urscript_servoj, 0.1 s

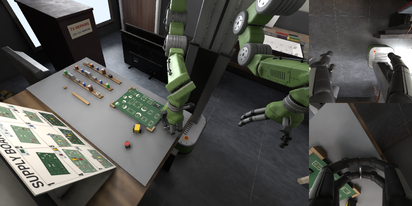R joints -32 12 48 43 135 127 110, 510 66 17, 0 0 -100, 55 83 0, 0, tips 18 -7 130, 18 5 130, -18 8 131, -18 -8 131. L joints 32 -39 93 62 69 -158 127, 371 380 117, 0 0 -100, 0 -100 0, 126, tips 18 74 147, 18 -74 147, -18 -74 147, -18 74 147. Torso joints 748. Base. Camera 844 175 579, -56 -33 -76, -57 82 5
servoj([-0.5498, 0.2013, 0.8292, 0.7423, 2.3526, 2.2176, 1.9157]) # right
rq_move(255) # right
set_thumb([0.018, -0.007, 0.130]) # right
set_index([0.018, 0.005, 0.130]) # right
set_middle([-0.018, 0.008, 0.131]) # right
set_ring([-0.018, -0.008, 0.131]) # right
servoj([0.5597, -0.6827, 1.6308, 1.0874, 1.2057, -2.7647, 2.2165]) # left
rq_move(0) # left
set_thumb([0.018, 0.074, 0.147]) # left
set_index([0.018, -0.074, 0.147]) # left
set_middle([-0.018, -0.074, 0.147]) # left
set_ring([-0.018, 0.074, 0.147]) # left
set_torso([0.748])
set_base([0.000, 0.000, 0.0000])

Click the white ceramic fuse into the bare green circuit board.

servoj([-0.5375, 0.1267, 0.9134, 0.7932, 2.2855, 2.3185, 1.9756]) # right
set_thumb([0.018, -0.004, 0.128]) # right
set_index([0.018, 0.000, 0.127]) # right
set_middle([-0.018, 0.000, 0.127]) # right
set_ring([-0.018, -0.001, 0.127]) # right
servoj([0.5599, -0.6854, 1.6319, 1.0894, 1.2060, -2.7650, 2.2167]) # left
set_base([0.000, 0.000, 0.0001])
